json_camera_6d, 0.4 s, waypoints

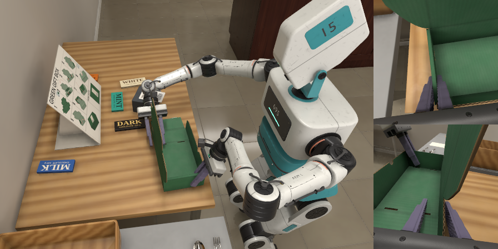R -129 79 1304, 18 96 -23, -97 14 -19, 44. L 27 223 1166, -49 69 53, -23 -69 68, 8. Base. Camera 1018, 4 -70 -71
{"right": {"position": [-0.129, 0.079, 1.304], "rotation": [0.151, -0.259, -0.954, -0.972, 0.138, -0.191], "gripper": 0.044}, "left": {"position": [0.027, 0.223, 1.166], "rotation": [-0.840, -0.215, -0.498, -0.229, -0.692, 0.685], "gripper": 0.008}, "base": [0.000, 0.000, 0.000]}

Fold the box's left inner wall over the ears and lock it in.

{"right": {"position": [-0.138, 0.010, 1.306], "rotation": [0.193, -0.001, -0.981, -0.972, 0.136, -0.192], "gripper": 0.044}, "left": {"position": [0.026, 0.223, 1.167], "rotation": [-0.839, -0.213, -0.500, -0.229, -0.695, 0.681], "gripper": 0.000}, "base": [0.000, 0.000, 0.000]}
